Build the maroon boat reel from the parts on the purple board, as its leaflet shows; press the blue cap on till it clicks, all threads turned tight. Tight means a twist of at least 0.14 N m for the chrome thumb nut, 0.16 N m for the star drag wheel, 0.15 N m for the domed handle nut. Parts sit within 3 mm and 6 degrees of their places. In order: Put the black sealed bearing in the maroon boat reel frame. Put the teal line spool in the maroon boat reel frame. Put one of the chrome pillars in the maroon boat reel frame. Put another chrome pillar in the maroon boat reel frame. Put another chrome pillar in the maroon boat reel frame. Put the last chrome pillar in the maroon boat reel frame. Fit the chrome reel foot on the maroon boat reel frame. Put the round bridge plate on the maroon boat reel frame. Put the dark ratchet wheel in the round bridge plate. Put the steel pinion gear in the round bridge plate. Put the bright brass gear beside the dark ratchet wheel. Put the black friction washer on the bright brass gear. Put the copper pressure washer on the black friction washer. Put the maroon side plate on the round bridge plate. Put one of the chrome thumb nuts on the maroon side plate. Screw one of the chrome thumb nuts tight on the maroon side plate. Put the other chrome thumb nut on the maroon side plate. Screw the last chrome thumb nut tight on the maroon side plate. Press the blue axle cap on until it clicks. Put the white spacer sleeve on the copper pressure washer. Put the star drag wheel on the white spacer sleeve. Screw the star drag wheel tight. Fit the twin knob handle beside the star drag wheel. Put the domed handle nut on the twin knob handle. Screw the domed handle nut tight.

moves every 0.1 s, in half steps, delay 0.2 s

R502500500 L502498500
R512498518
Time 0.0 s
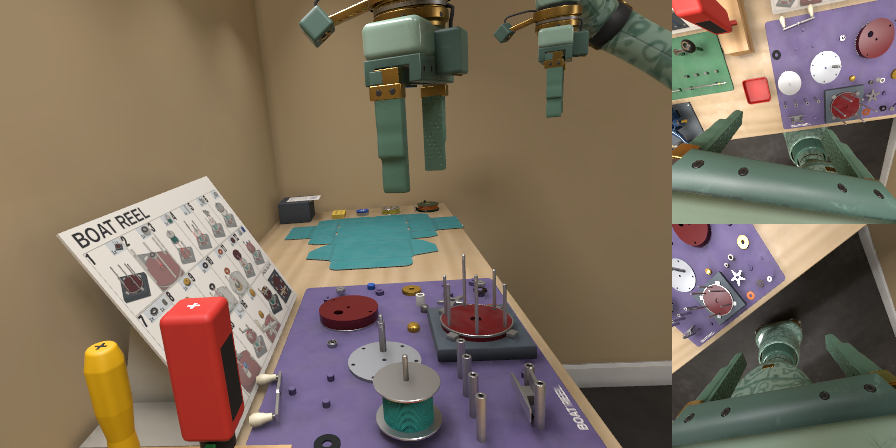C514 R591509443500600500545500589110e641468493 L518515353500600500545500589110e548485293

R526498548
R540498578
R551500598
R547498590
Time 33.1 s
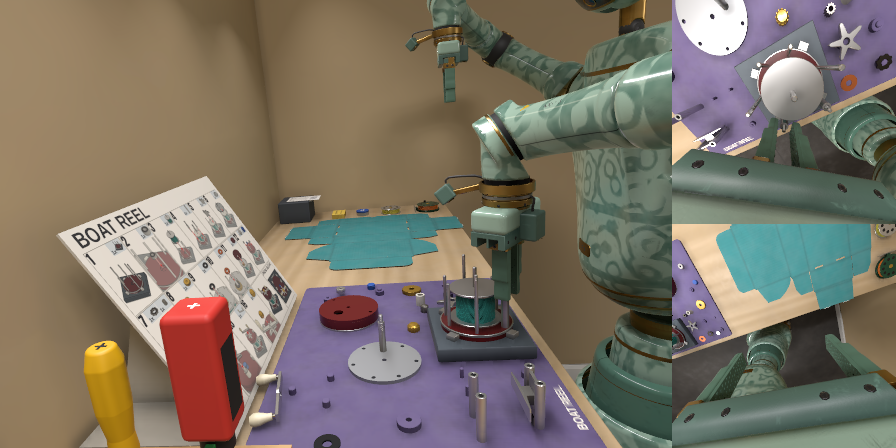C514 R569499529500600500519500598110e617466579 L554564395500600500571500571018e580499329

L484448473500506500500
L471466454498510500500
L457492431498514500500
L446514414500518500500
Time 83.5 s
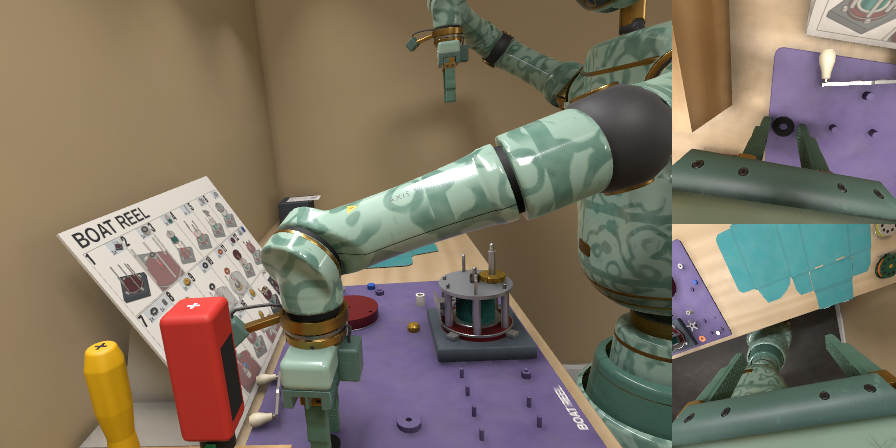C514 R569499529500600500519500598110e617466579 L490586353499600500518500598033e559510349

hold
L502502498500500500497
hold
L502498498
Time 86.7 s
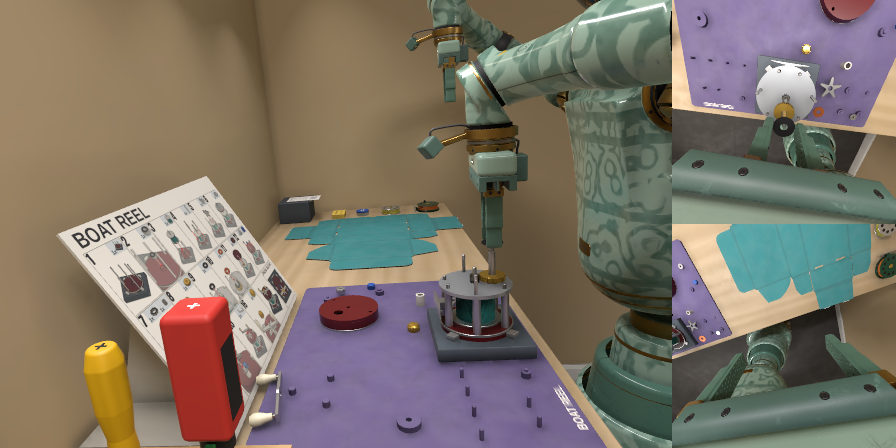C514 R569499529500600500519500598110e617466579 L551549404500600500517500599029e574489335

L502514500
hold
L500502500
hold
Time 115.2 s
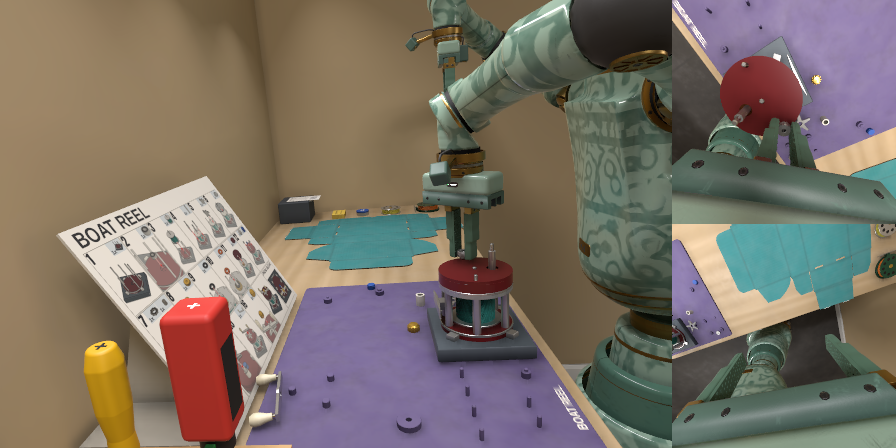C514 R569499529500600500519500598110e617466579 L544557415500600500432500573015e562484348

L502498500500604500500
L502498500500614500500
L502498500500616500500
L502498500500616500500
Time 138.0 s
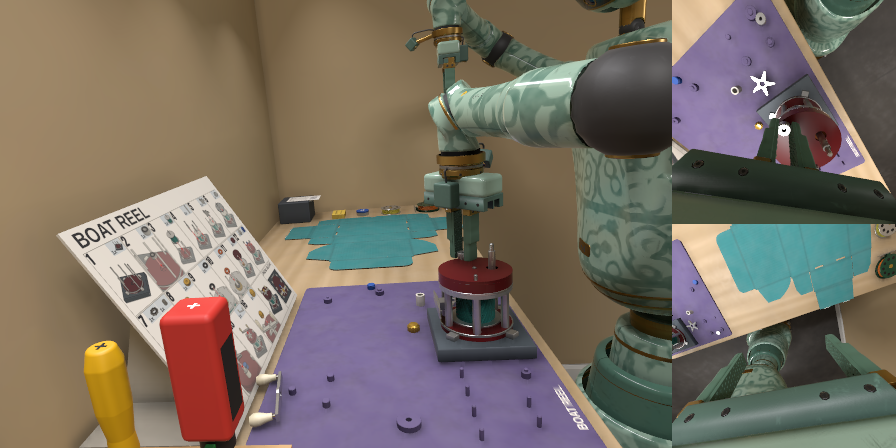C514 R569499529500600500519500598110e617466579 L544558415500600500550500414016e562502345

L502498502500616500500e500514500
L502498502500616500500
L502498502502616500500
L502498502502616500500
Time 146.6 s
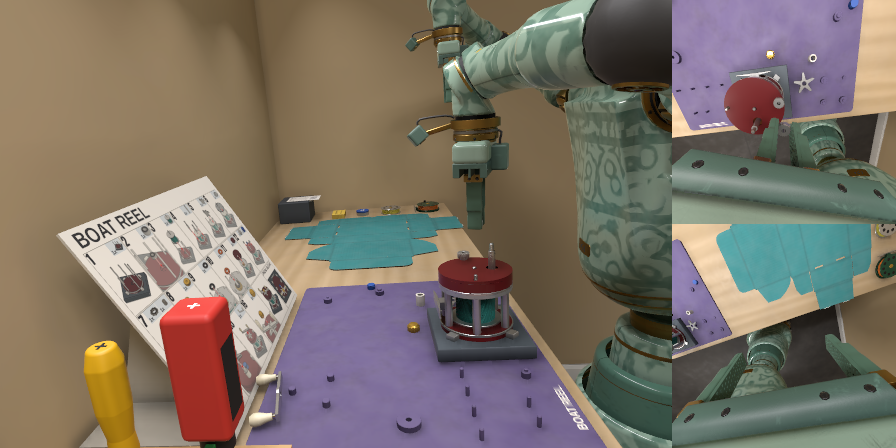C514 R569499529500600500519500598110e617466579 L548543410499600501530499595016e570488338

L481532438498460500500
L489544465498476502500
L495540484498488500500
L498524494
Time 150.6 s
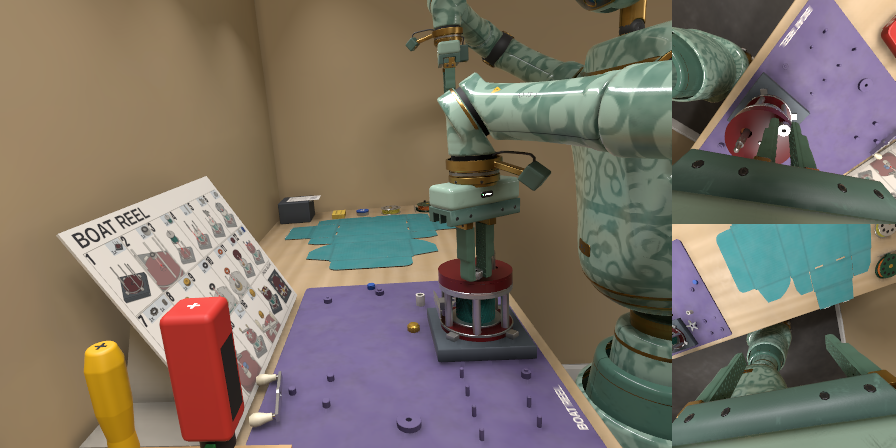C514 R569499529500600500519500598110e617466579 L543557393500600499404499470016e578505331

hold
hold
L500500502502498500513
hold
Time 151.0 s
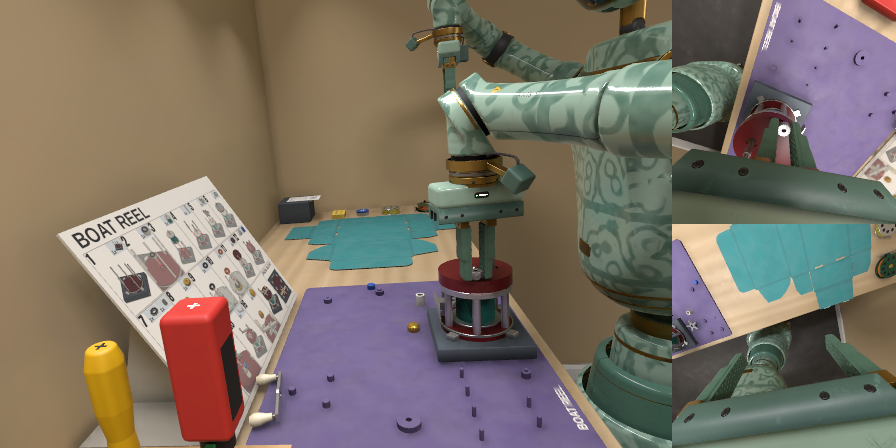C514 R569499529500600500519500598110e617466579 L542557393500600499400499491016e578505331

hold
hold
L502498498500492500500
L502498500500452500500
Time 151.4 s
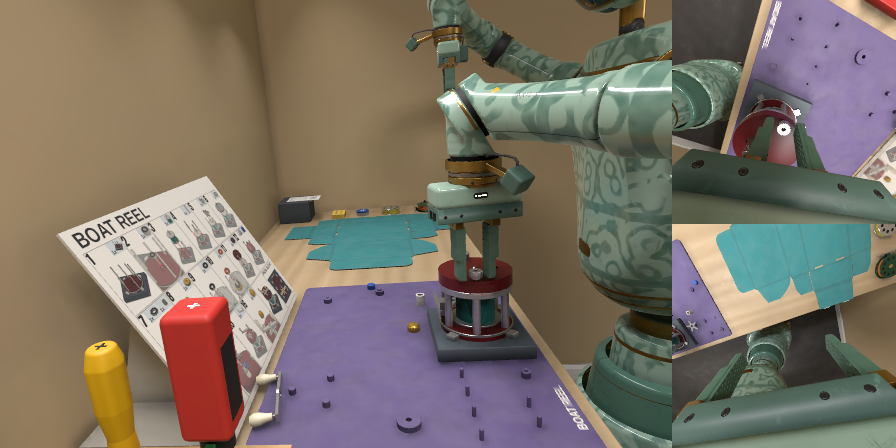C514 R569499529500600500519500598110e617466579 L542557393500600500400500491029e578505331

L500500500500406500500
L500500500500384500500
L502500500500380500500
L502498500500380500500
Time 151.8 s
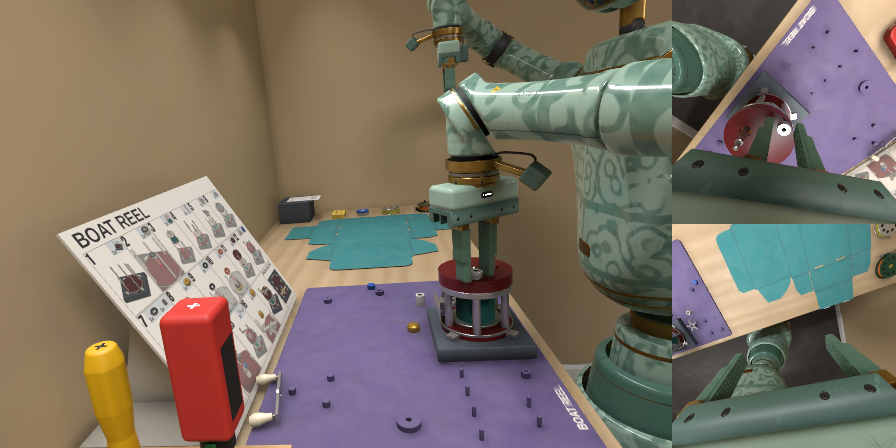C514 R569499529500600500519500598110e617466579 L542557393500600500421500439029e578504331

L502498500500380500500
L500498500500380500500
L500500500500380500500e500486500
L500500500500380500500
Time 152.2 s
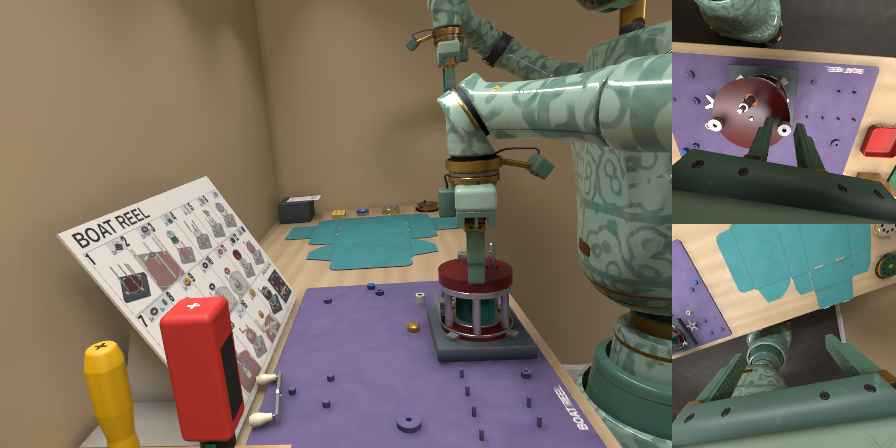C514 R569499529500600500519500598110e617466579 L542557393500600500497500400029e578503331

L502498500500380500500
L502500500500380500500
L500498500500380500500
L500498500500380500500
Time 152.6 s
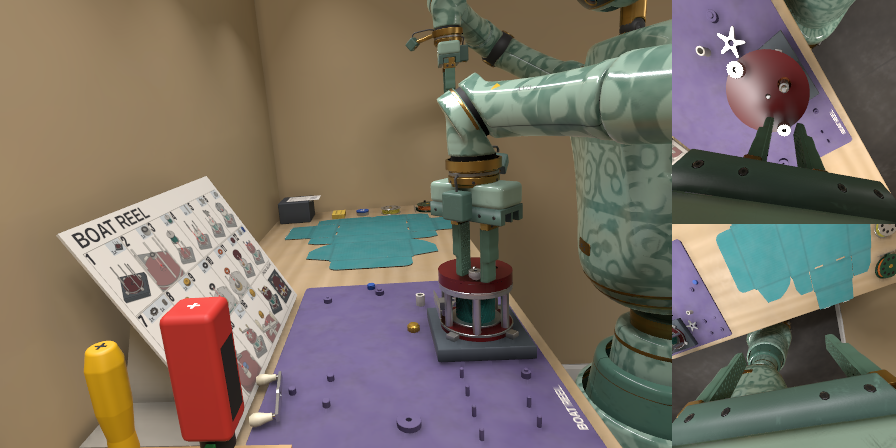C514 R569499529500600500519500598110e617466579 L542557393500600500575500434029e579501331

L502500500500380500500
L502500500500382500500
L502500500500380500500
L500498500500380500500
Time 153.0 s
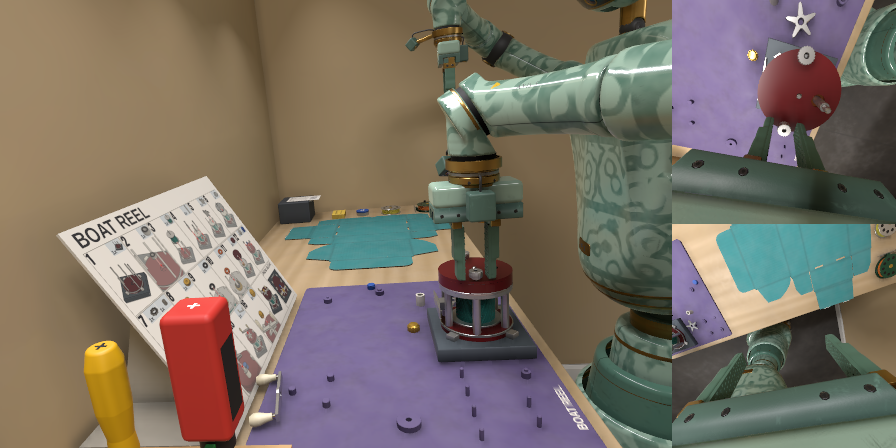C514 R569499529500600500519500598110e617466579 L542557393500600500600500505029e578500331

L500498500502380500500e502486498
L500498500502380500500
L500498498500380500500
L502500498500380500500
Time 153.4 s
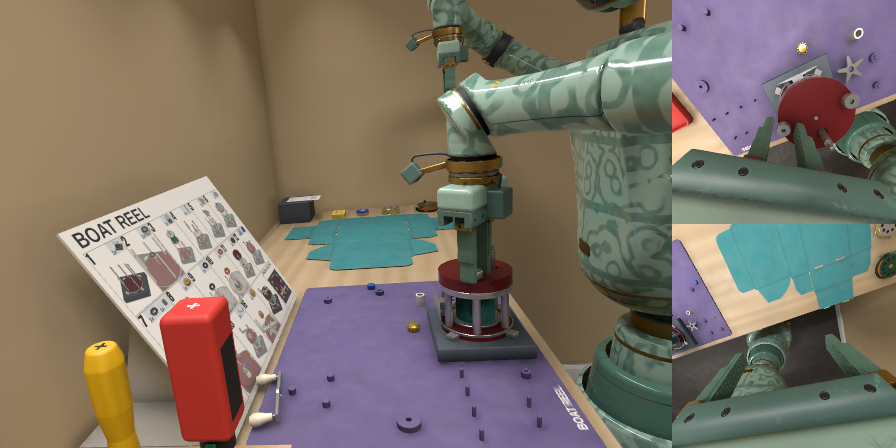C514 R569499529500600500519500598110e617466579 L542557393499600500559500581029e579498331

L502500500500380500500
L500498500500380500500
L500498500500380500500
L502500500502380500500
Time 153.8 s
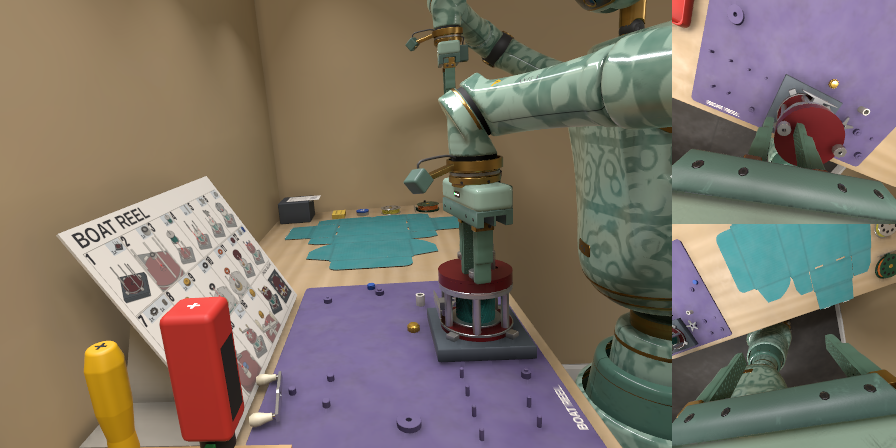C514 R569499529500600500519500598110e617466579 L542557393499600500465500594029e578496331

L502500500502390500500
L500500500500430500500
L500498500500472500500
hold
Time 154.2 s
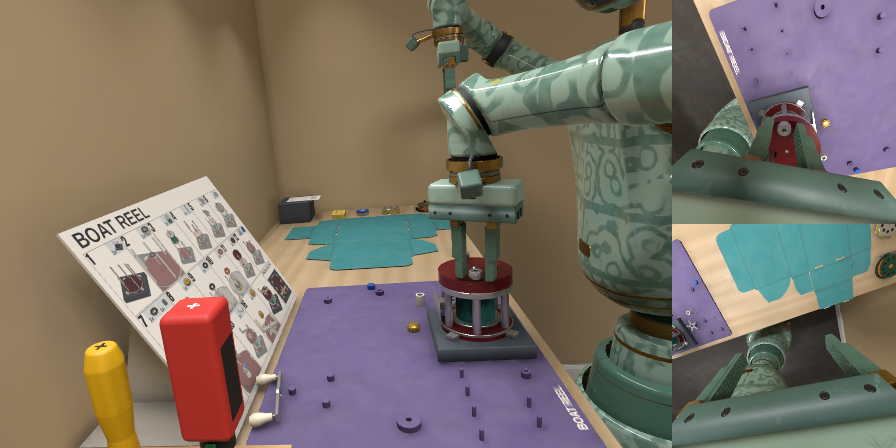C514 R569499529500600500519500598110e617466579 L543557393500600500413500549029e579496331

hold
L502500500500502500479
L500500500
hold
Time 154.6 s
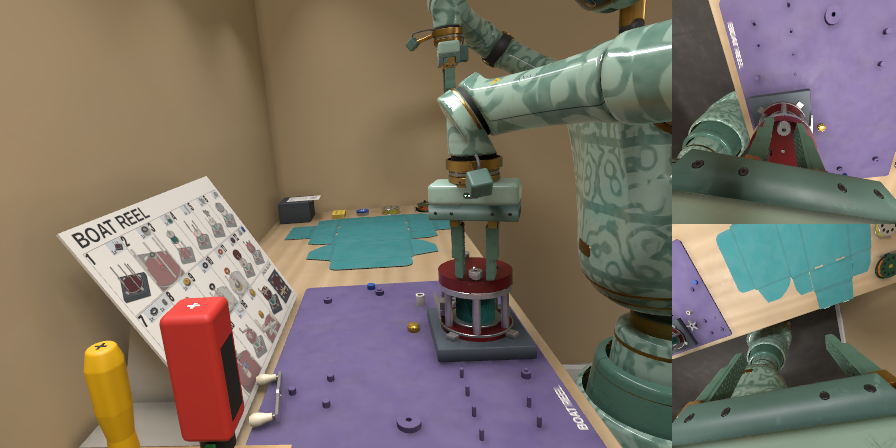C514 R569499529500600500519500598110e617466579 L543557393500600500410500544025e579495331

hold
L500498498500508500500e502492498
L500498498500548500500
L500498498498594502500
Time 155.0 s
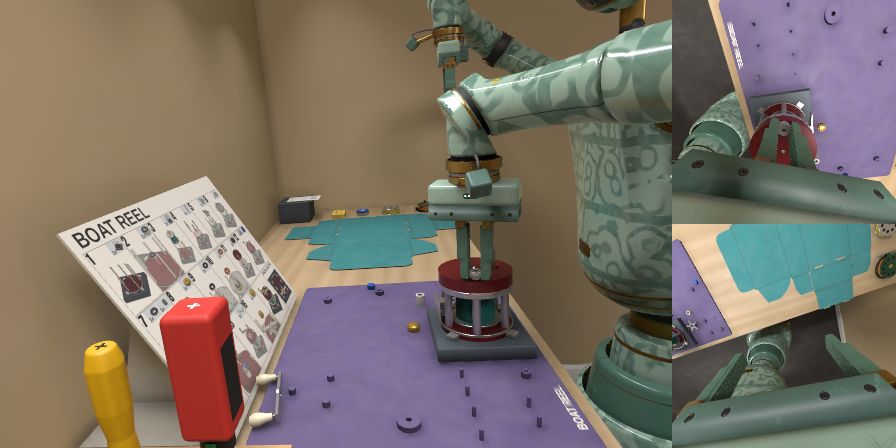C514 R569499529500600500519500598110e617466579 L543557393500600500411500545015e578495331

L500498500498616502500
L500498500500620500500
L500498500500620500500
L500498500498620500500
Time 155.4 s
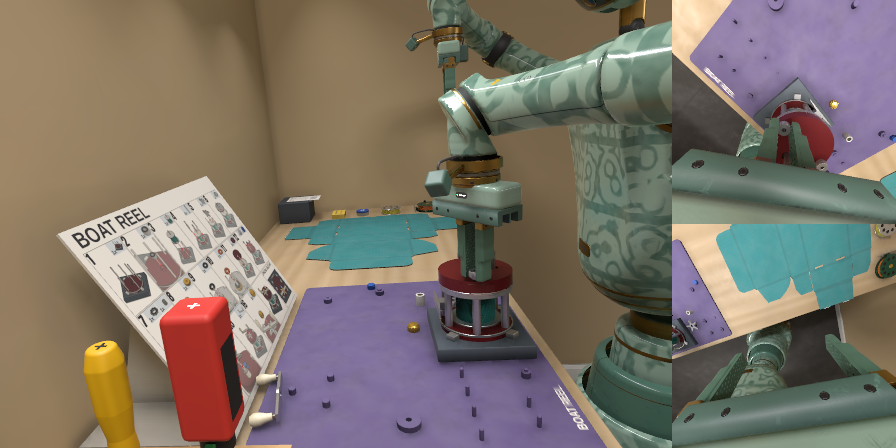C514 R569499529500600500519500598110e617466579 L543557393499600500458500591015e579496331

L500498500498620500500
L500498500500620500500
L500498500500620500500e500500500
L500498500500620500500
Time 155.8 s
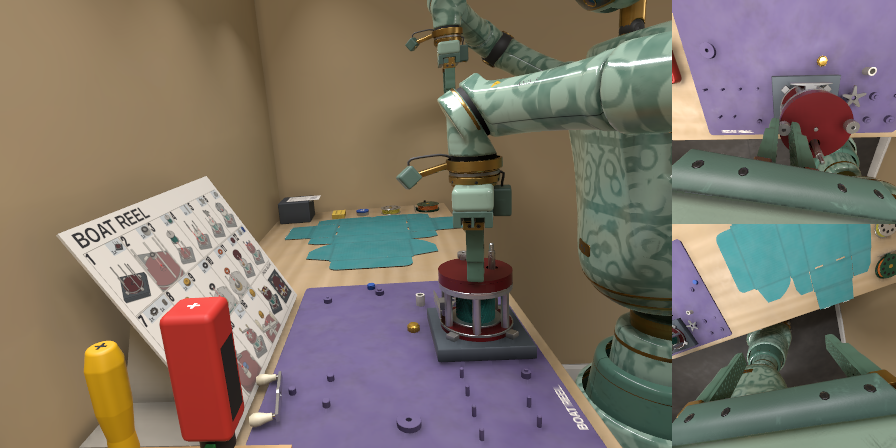C514 R569499529500600500519500598110e617466579 L543557393500600500543500590015e578498331

L500498500500620500500
L500498500500620502500
L500498500500620502500
L500498500498620502500
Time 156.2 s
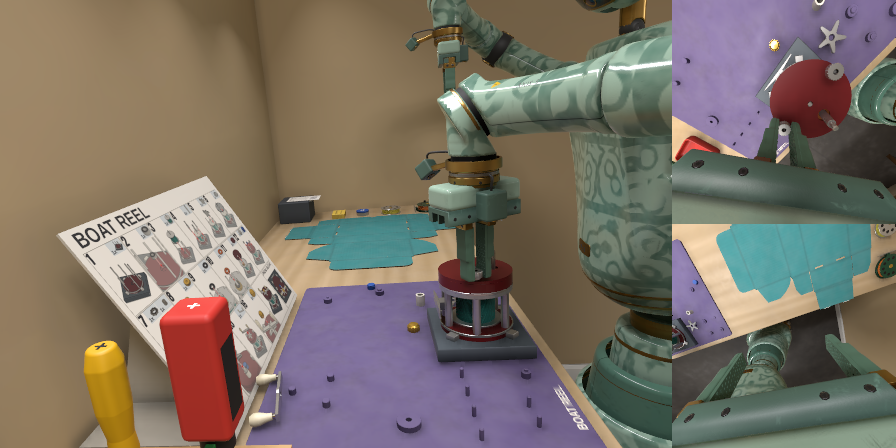C514 R569499529500600500519500598110e617466579 L542557393500600500597500524015e579499331

L500498500498620500500
L500498500500620500500
L500498500500618500500e500502500
L500500500500620502500
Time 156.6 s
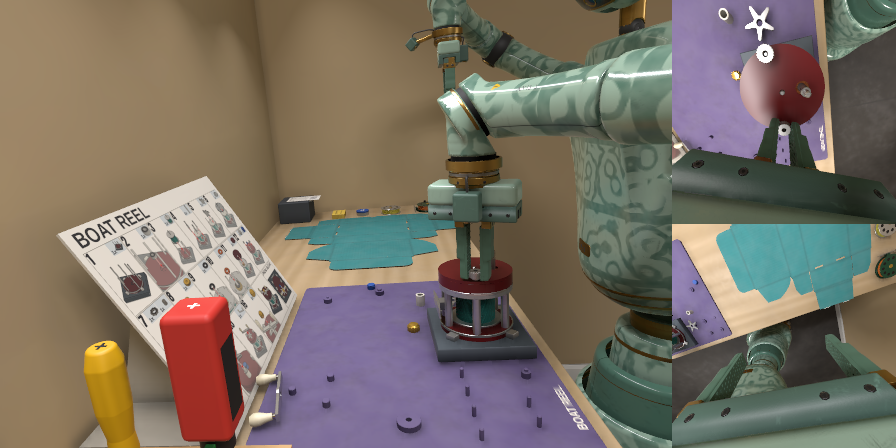C514 R569499529500600500519500598110e617466579 L542557393500600500573500432015e578501331

L500500500500620502500
L502498500500620500500
L502500500500620500500
L502500500500620500500
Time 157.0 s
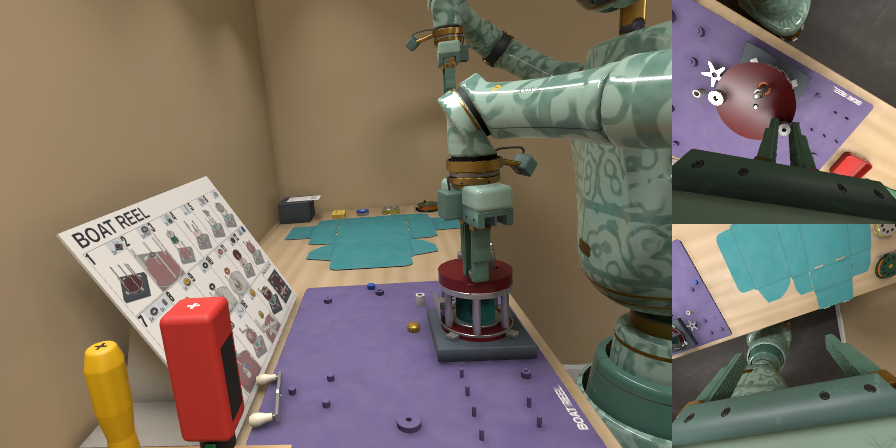C514 R569499529500600500519500598110e617466579 L542557393500600500494500400015e579503330

L502500500500620500500
L500500500498620500500e498500500
L500500500498620500500
L500500500500612500500
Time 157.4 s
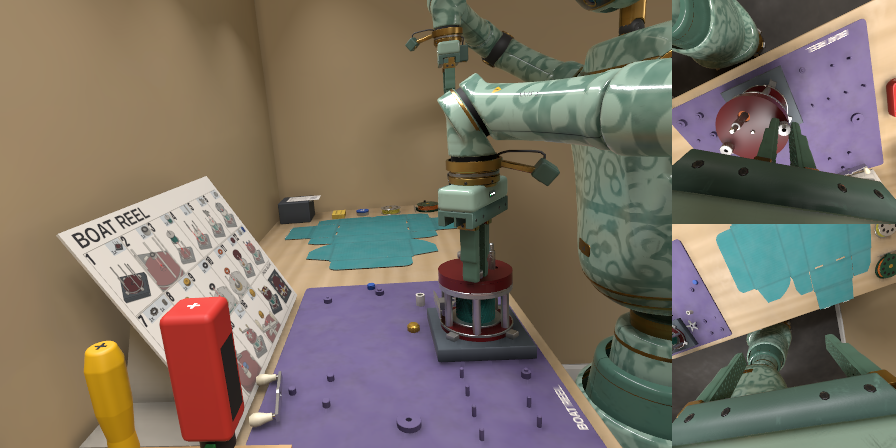C514 R569499529500600500519500598110e617466579 L542557393500600500419500441015e578504331

L500500500500570500500
L500498500500526500500
hold
hold
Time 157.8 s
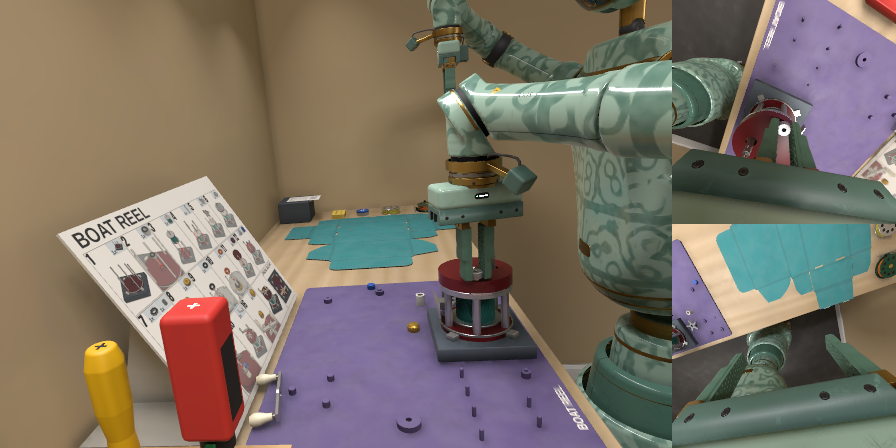C514 R569499529500600500519500598110e617466579 L542557393500600500401500490015e578505331

L500498500500500500514
hold
hold
L502500500
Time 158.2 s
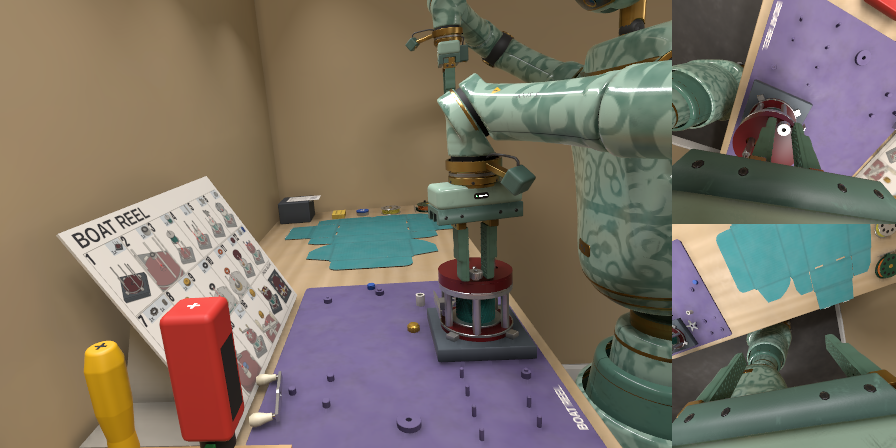C514 R569499529500600500519500598110e617466579 L542557393500600500400500491029e578505331

L502500500500492500500
L502500500500452500500
L500498500500406500500
L500498500500384500500
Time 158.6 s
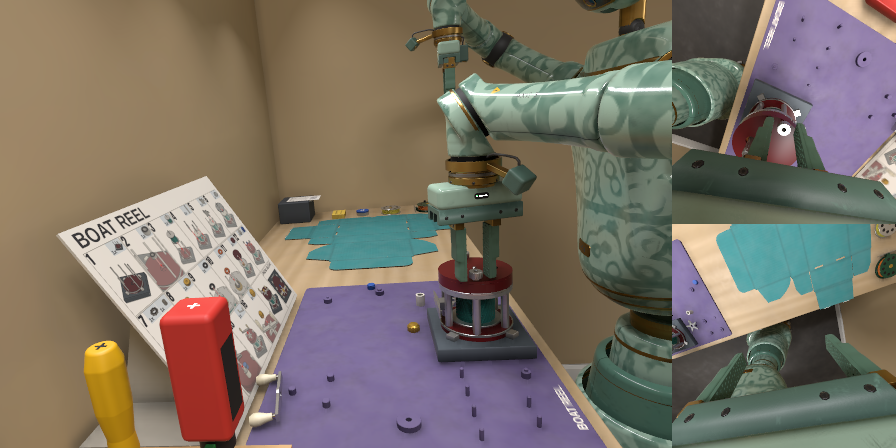C514 R569499529500600500519500598110e617466579 L542557393500600500403500477029e578505331

L502500500500380500500
L502500500500380502500
L502500500500380502500
L500498500500380500500
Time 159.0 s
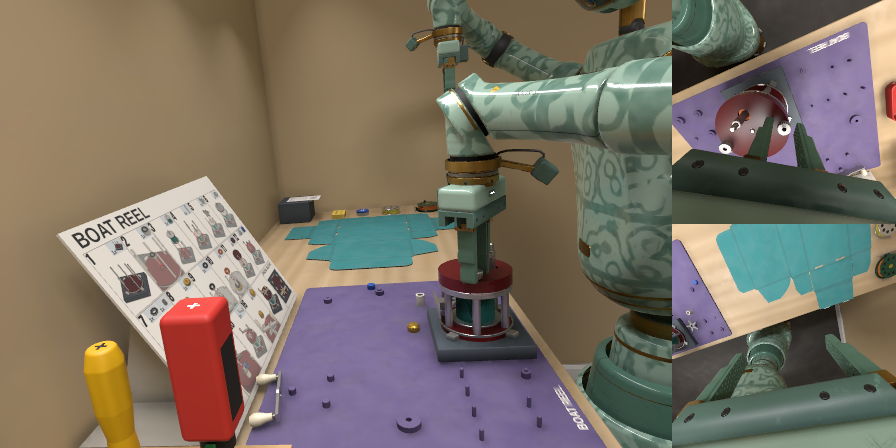C514 R569499529500600500519500598110e617466579 L543557393500600499455499411029e578503331

L500498498502380500500e502486500
L500500500502380500500
L502500500500380500500
L502500500500380500500
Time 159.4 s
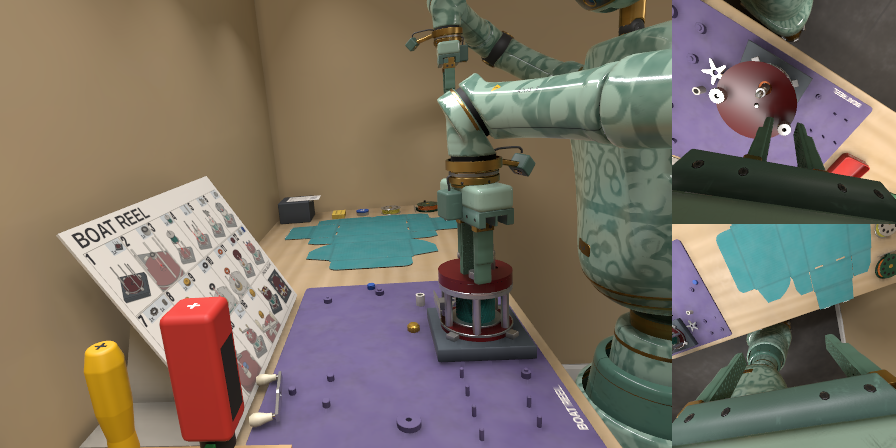C514 R569499529500600500519500598110e617466579 L542557393499600500530500405029e579502330

L500498500500380500500
L500498500500380500500
L502498500500380500500
L502498500500382500500
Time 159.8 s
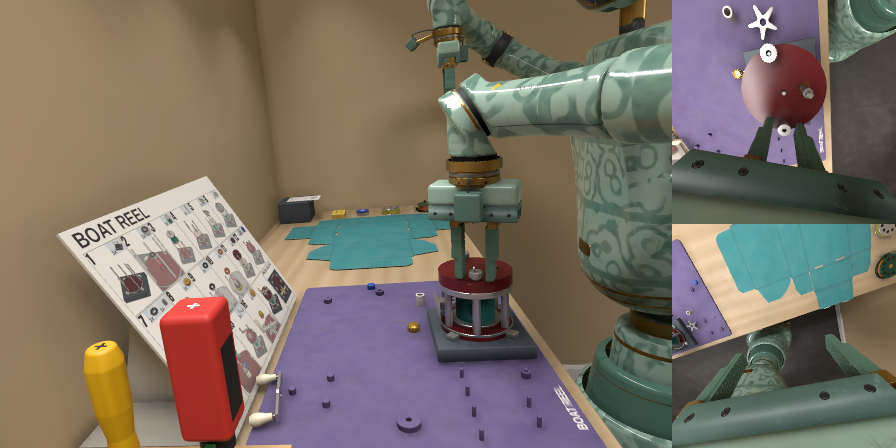C514 R569499529500600500519500598110e617466579 L542557393499600500596500473029e579500331

L502500498502382500500
L500500500502380500500e502486498
L500500500500380500500
L500498500500380500500
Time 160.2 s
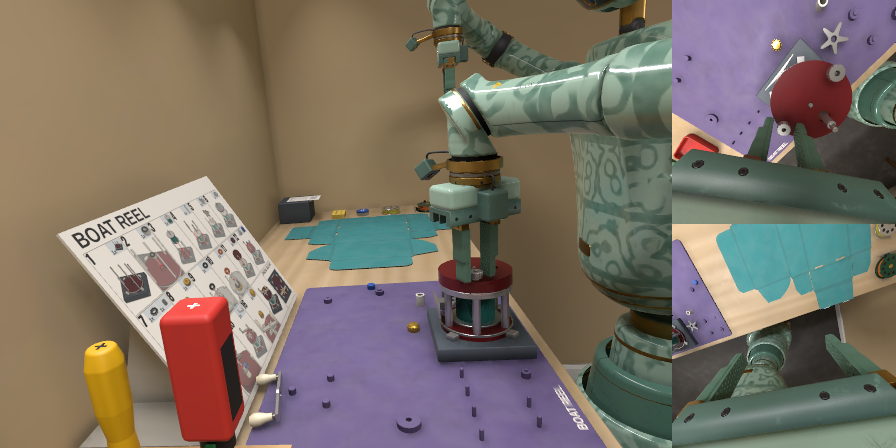C514 R569499529500600500519500598110e617466579 L543557393499600500582500557029e579499330

L500498500500380500500
L502498498502380500500
L502500500502380500500
L502500500500380500500
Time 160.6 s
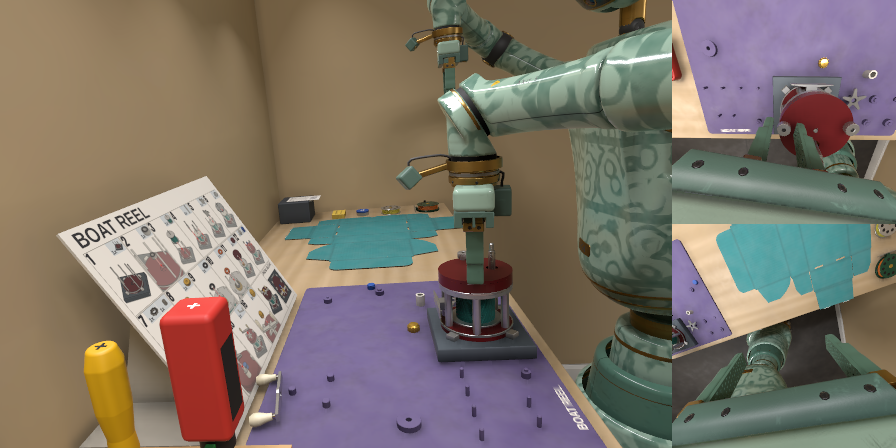C514 R569499529500600500519500598110e617466579 L542557393499600500508500600029e579497331

L500498500500380500500
L500498500500380500500
L500500500502388500500e502488498
L500500500502430500500
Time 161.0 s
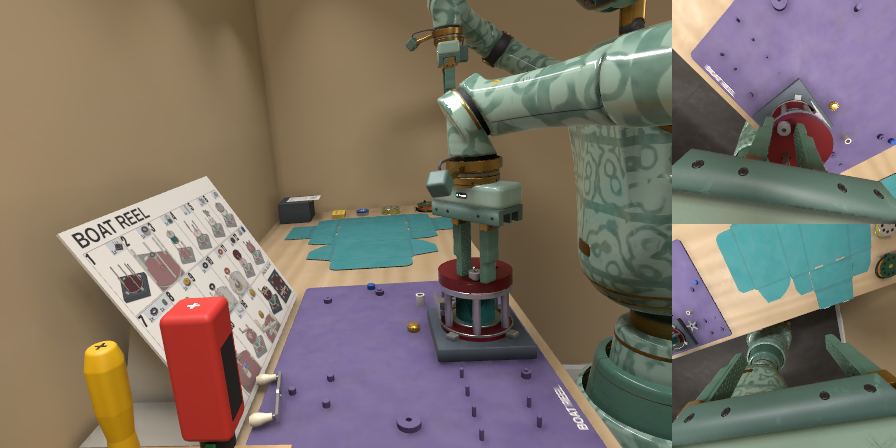C514 R569499529500600500519500598110e617466579 L542557393500600499436500577029e578496331

L500498500500474500500
L502498500
hold
hold
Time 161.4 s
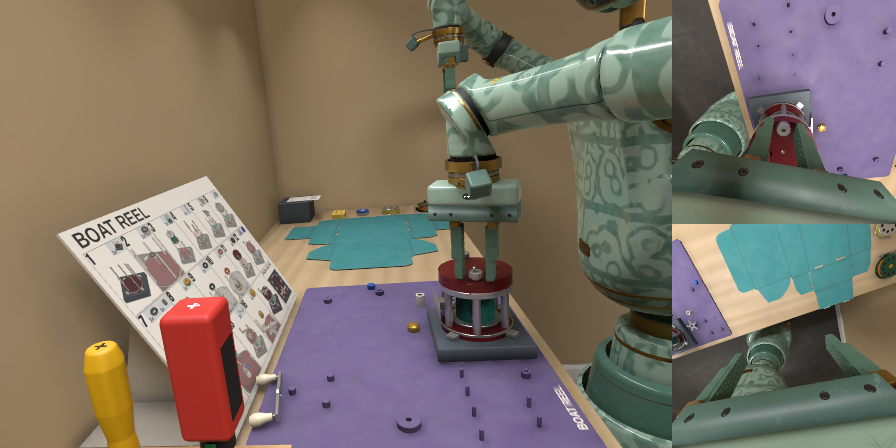C514 R569499529500600500519500598110e617466579 L542557393500600500410500544029e578494331

hold
L500500500500500500479
hold
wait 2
L500500500500526502500
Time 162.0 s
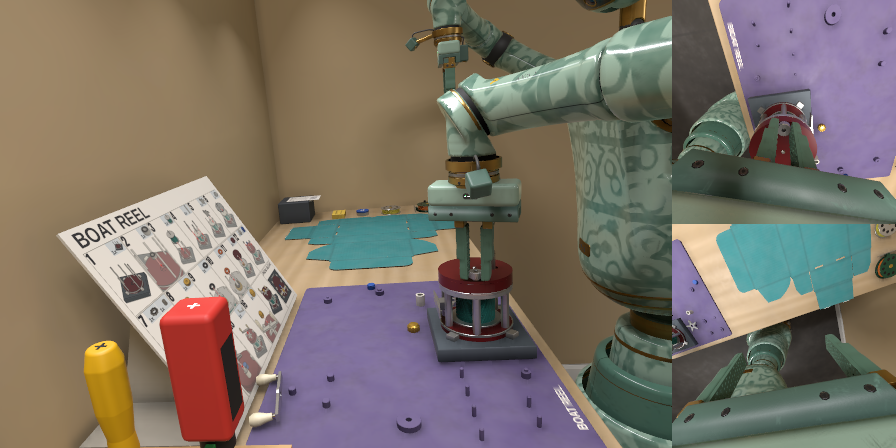C514 R569499529500600500519500598110e617466579 L542557393500600500410500544016e578494331

L500500500500572502500
L500500500500606500500
L500500500498618500500
L500500500498620500500
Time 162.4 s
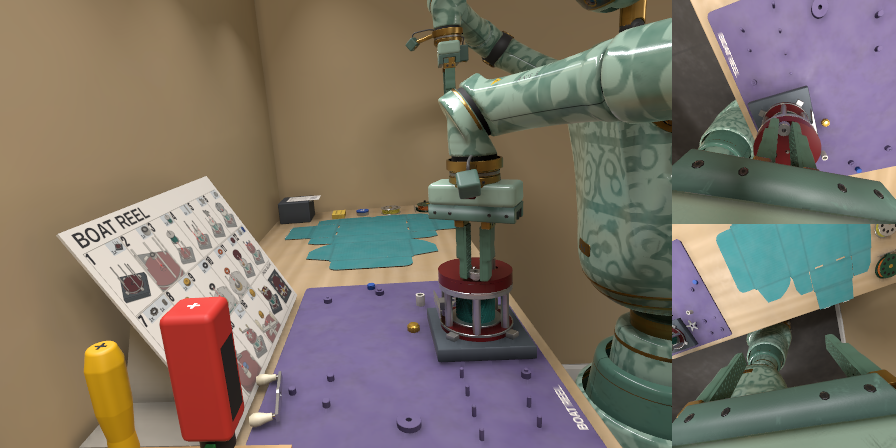C514 R569499529500600500519500598110e617466579 L542557393499600500430500572016e579496331

L500500500498620500500
L500500500500620500500
L500500500498620500500e498502502
L500500500498620500500
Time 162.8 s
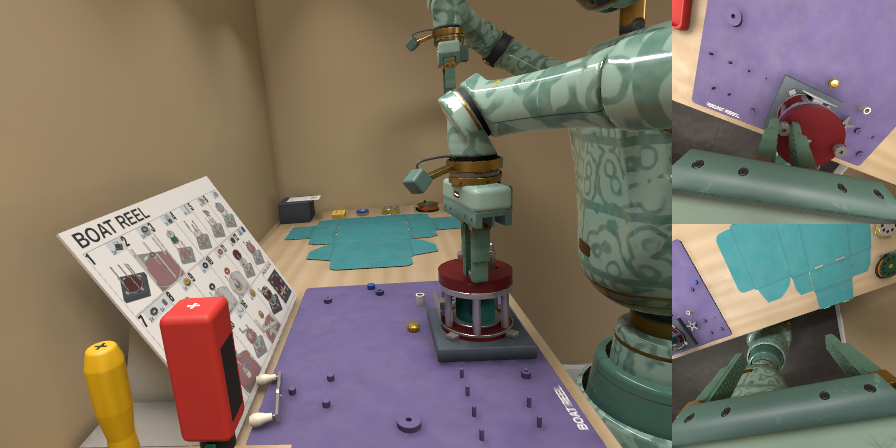C514 R569499529500600500519500598110e617466579 L542557393499600500511500599016e579498331

L500500500498620500500
L502500500500620500500
L502500498500620500500
L500500498498618500500
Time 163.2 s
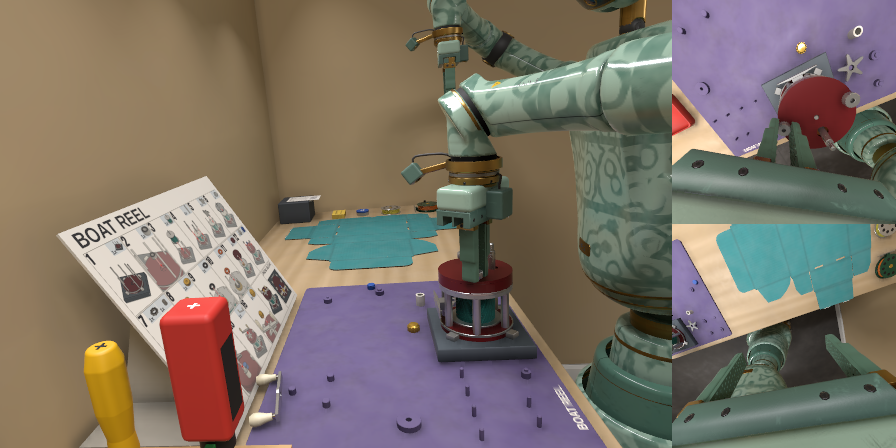C514 R569499529500600500519500598110e617466579 L542557393499600500577501564016e578498331

L500500498498618500500
L500500498498620500500
L500500498500620500500e500500500
L500500498500620500500
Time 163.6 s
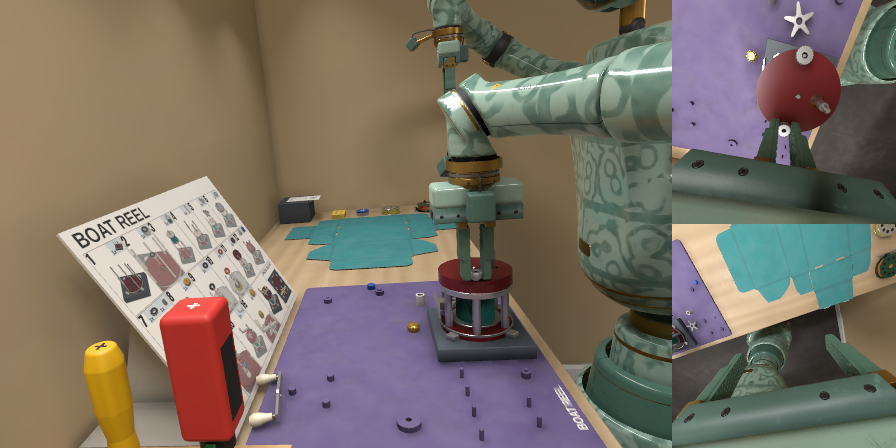C514 R569499529500600500519500598110e617466579 L543557393500600500596500471015e579501331

L500500500500620502500
L500500500498620502500
L498500500498620502500
L498500500500620500500
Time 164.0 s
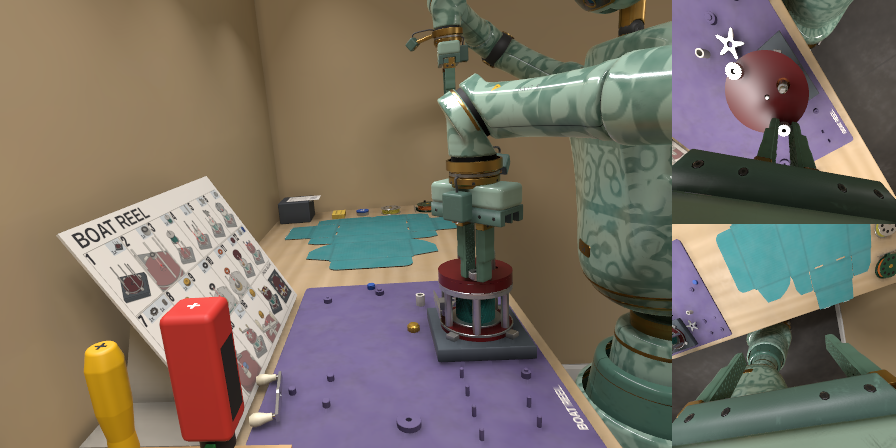C514 R569499529500600500519500598110e617466579 L543557393500600500548500412015e579501330

L500500500500618500500
L500500500500620500500
L500500500500620500500e502502498
L500500502500620500500
